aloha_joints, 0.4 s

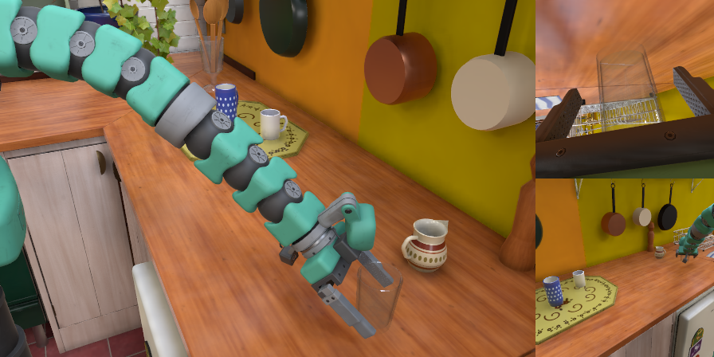R joints 87 20 -34 14 -42 4 86, 545 -616 42, 38 -66 -65, 87 50 0, 107. Torso joints 419. Camera 126 -937 528, 50 73 -48, 83 -56 0
[1.521, 0.356, -0.586, 0.244, -0.737, 0.065, 1.498, 0.97, 0.419]

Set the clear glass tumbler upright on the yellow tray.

[1.519, 0.360, -0.582, 0.242, -0.758, 0.067, 1.506, 0.61, 0.419]
